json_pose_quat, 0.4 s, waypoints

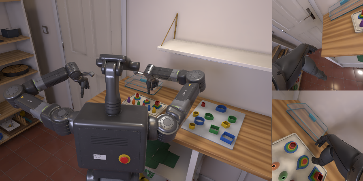R 592 -154 91, 0 0 -100, 98 -21 0, 47, tips 15 16 124, 24 78 126, 6 78 125, -10 41 65, -22 40 58. L 447 271 136, 0 0 -100, -100 0 0, 96, tips 15 12 123, 21 -106 124, 4 -106 125, -13 -107 122, -28 -104 102. Base. Camera -617 -131 758, 87 5 -49, 8 -100 2
{"right": {"position": [0.592, -0.154, 0.091], "rotation": [0.001, 0.778, 0.628, -0.001], "gripper": 0.047, "thumb": [0.015, 0.016, 0.124], "index": [0.024, 0.078, 0.126], "middle": [0.006, 0.078, 0.125], "ring": [-0.010, 0.041, 0.065], "little": [-0.022, 0.040, 0.058]}, "left": {"position": [0.447, 0.271, 0.136], "rotation": [0.000, 0.707, -0.707, 0.001], "gripper": 0.096, "thumb": [0.015, 0.012, 0.123], "index": [0.021, -0.106, 0.124], "middle": [0.004, -0.106, 0.125], "ring": [-0.013, -0.107, 0.122], "little": [-0.028, -0.104, 0.102]}, "base": [0.000, 0.000, 0.000]}

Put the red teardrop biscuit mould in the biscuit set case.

{"right": {"position": [0.581, -0.304, 0.088], "rotation": [0.000, 0.799, 0.602, 0.000], "ring": [-0.010, 0.040, 0.066], "little": [-0.021, 0.039, 0.060]}, "left": {"position": [0.447, 0.272, 0.136], "rotation": [-0.001, 0.707, -0.707, 0.000]}}
